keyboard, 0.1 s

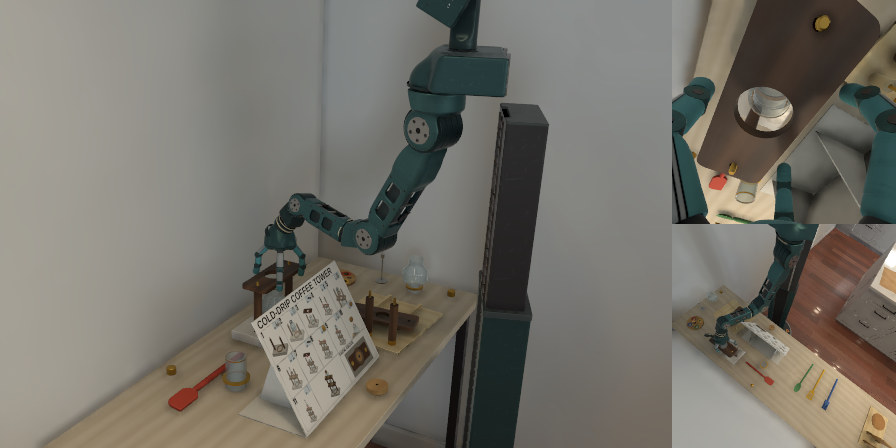R -134 916 1994, -1 100 -1, 89 0 -46, 130, tips 0 -81 151, 59 34 153, -61 35 152. Base. Camera 1094, 1 35 94, 100 -3 0

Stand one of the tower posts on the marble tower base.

> z4 thumb 0 3 0
